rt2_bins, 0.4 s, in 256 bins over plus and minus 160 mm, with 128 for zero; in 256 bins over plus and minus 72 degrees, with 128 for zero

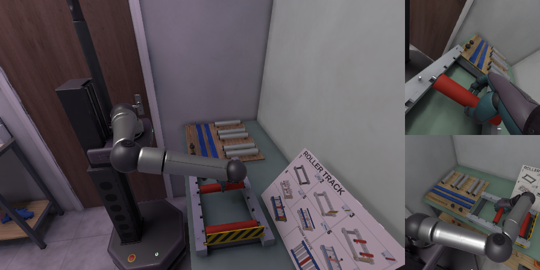R 467 -254 89, 0 5 -100, -1 100 5, 31, tips 14 23 124, 23 69 125, 5 69 125, -10 43 56, -22 42 51. Base. Camera 325 -833 745, 9 83 -55, 99 -13 -3

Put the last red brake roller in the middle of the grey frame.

0 128 128 112 128 128 128 212 128 128 128 128 128 128 128 128 128 128 128 128 128 128 128 128 128 128
